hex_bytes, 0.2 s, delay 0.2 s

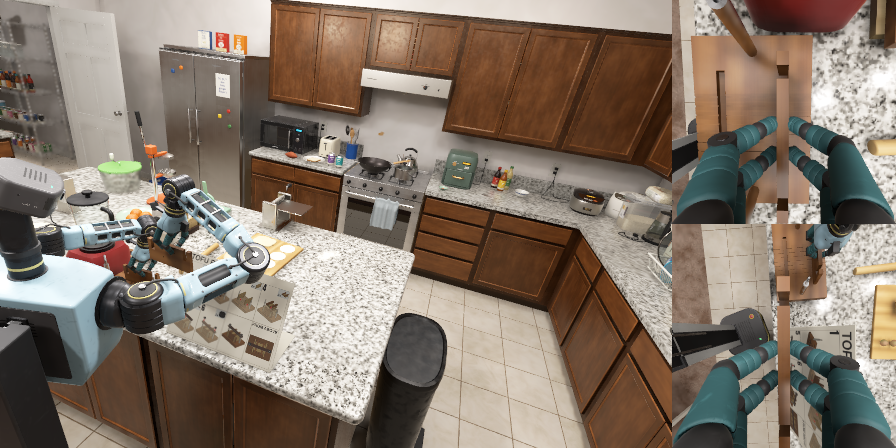R -462 608 983, -24 97 9, 39 1 92, 5, tips 19 -11 130, 19 11 130, -19 11 130, -19 -10 130. L -680 862 1194, -25 97 7, 33 1 94, 6, tips 19 10 130, 19 -12 130, -19 -12 130, -19 10 130. Base. Camera 964, 5 43 90, 99 -12 0

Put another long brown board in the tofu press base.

800800800800800800FFF80080080080080080080080080080080080080E7FD81180F8277E8FFF800800800800800800800800800800800800800800800
